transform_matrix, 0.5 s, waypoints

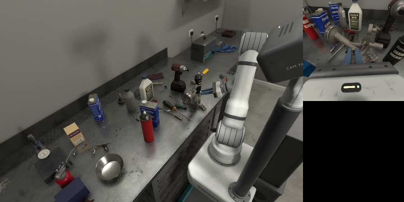R 350 -278 137, 83 42 -36, 46 -89 4, 10. Base. Camera -51 585 853, 56 -53 -64, -74 -66 -10
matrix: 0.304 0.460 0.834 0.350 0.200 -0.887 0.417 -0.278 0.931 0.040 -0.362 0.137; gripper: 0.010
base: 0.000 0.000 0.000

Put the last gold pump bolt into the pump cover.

matrix: 0.309 0.461 0.832 0.360 0.204 -0.886 0.415 -0.263 0.929 0.042 -0.368 0.080; gripper: 0.000
